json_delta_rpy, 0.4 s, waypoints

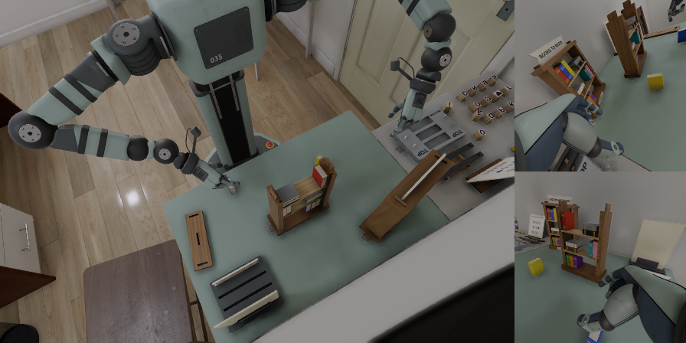R 332 -132 116, -2 68 -73, 100 5 2, 37, tips 13 5 104, 12 73 105, 5 37 62, -8 34 56. L 438 365 143, -17 -25 -95, -82 57 0, 37, tips 13 -5 105, 13 -74 106, 5 -36 62, -8 -34 55. Base. Camera 748 -182 891, -44 14 -89, 46 88 -9

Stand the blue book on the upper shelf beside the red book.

{"right": {"position": {"x": -11.5, "y": -16.3, "z": -40.4}, "rotation": {"roll": -1.4, "pitch": 0.8, "yaw": -2.8}, "grip": 0.47, "thumb": {"thumb_x": 0.0, "thumb_y": 0.1, "thumb_z": 0.0}, "index": {"index_x": 0.0, "index_y": 0.2, "index_z": 0.0}, "middle": {"middle_x": 0.0, "middle_y": 0.0, "middle_z": 0.1}, "ring": {"ring_x": 0.0, "ring_y": 0.0, "ring_z": 0.1}}, "left": {"position": {"x": 0.6, "y": 0.1, "z": -0.3}, "thumb": {"thumb_x": 0.1, "thumb_y": -0.2, "thumb_z": 0.0}, "middle": {"middle_x": 0.0, "middle_y": 0.0, "middle_z": 0.1}, "ring": {"ring_x": 0.0, "ring_y": 0.0, "ring_z": 0.1}}, "base": {"forward": 0.0, "left": -0.2, "turn_left": 0.0}}
